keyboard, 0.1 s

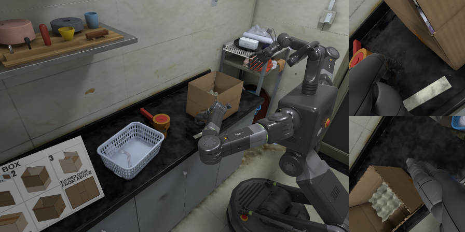R 495 593 1386, -83 39 -40, 0 72 70, 30, tips 55 104 74, 27 144 97, 4 154 102, -18 145 97, -40 123 85. L 187 876 1078, -1 100 0, 58 1 -82, 72, tips 16 12 123, 15 -106 124, 6 -43 74, -10 -41 67, -21 -39 60. Base. Camera 934, 1 60 80, 100 -2 0

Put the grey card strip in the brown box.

R> x1 L> x1 thumb 0 -1 1 index 0 1 1
